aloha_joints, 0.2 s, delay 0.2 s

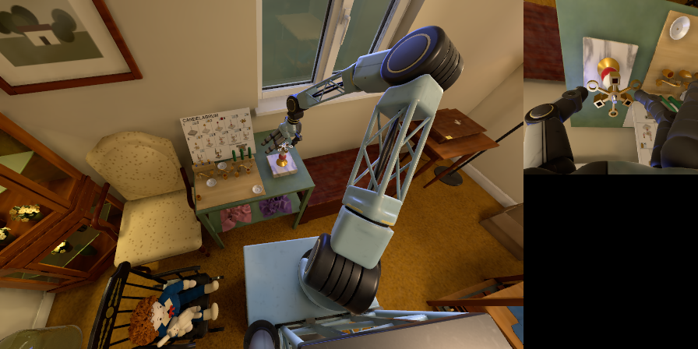R joints 36 49 43 102 -39 42 -78, 740 -36 977, 5 10 -99, -23 97 9, 82, tips 0 -52 176, 30 125 157, 0 53 178, -30 125 157. Torso joints 599. Base. Head -7 54. Camera 12 194 1740, 58 -7 -81, -13 -99 0
[0.631, 0.854, 0.748, 1.786, -0.675, 0.734, -1.364, 0.54, 0.000, -0.052, 0.176, 0.030, 0.125, 0.157, 0.000, 0.053, 0.178, -0.030, 0.125, 0.157, 0.599, 0.000, 0.000, 0.000, -0.128, 0.951]

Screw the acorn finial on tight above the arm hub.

[0.630, 0.856, 0.748, 1.782, -0.675, 0.736, -1.366, 0.51, 0.000, -0.052, 0.176, 0.030, 0.124, 0.157, 0.000, 0.049, 0.178, -0.030, 0.124, 0.157, 0.599, 0.000, 0.000, 0.000, -0.128, 0.951]
